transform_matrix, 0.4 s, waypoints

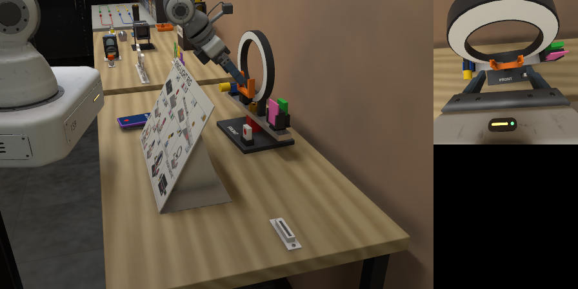R 478 304 901, 57 22 -79, 32 -95 -3, 91. Base. Camera 462 -763 1220, -3 90 -44, 100 2 -2
matrix: 0.758 0.321 0.568 0.478 0.237 -0.947 0.218 0.304 0.608 -0.030 -0.794 0.901; gripper: 0.091
base: 0.000 0.000 0.000

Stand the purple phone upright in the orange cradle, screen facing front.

matrix: 0.814 -0.090 0.574 0.447 -0.192 -0.974 0.118 0.319 0.548 -0.206 -0.810 0.952
base: 0.000 0.000 0.001
